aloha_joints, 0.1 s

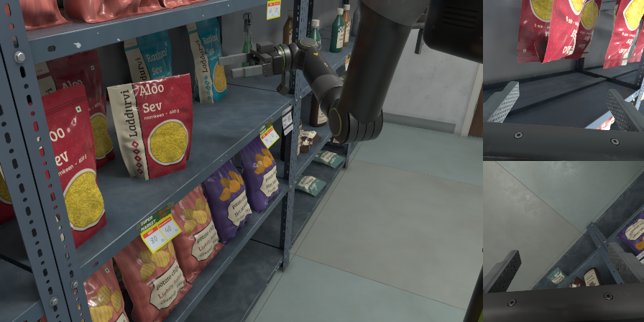R joints 48 11 68 13 -115 8, 641 -235 1099, 0 0 -100, 0 100 0, 110. L joints 15 -3 94 -89 -94 72, 478 401 1135, 1 100 -8, -100 1 0, 110. Torso joints 915. Camera -495 682 1398, 85 -27 -46, -30 -95 1
[0.262, -0.052, 1.636, -1.555, -1.649, 1.256, 1.00, 0.840, 0.195, 1.188, 0.235, -2.006, 0.143, 1.00, 0.915]

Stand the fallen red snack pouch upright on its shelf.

[0.169, -0.144, 1.769, -1.588, -1.533, 1.204, 1.00, 0.842, 0.195, 1.184, 0.234, -2.003, 0.142, 1.00, 0.916]
